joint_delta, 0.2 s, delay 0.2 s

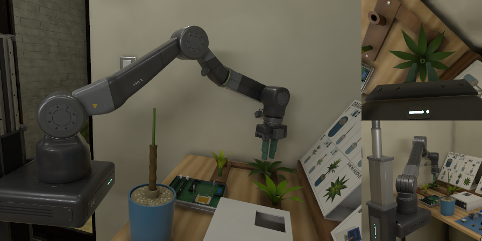R joints -27 67 42 0 71 88, 714 260 90, 0 0 -100, 88 48 0, 24. Torso joints 481. Base. Camera 437 -665 407, -6 98 -21, 100 7 5

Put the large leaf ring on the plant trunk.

R501518501500481499500 B500500500
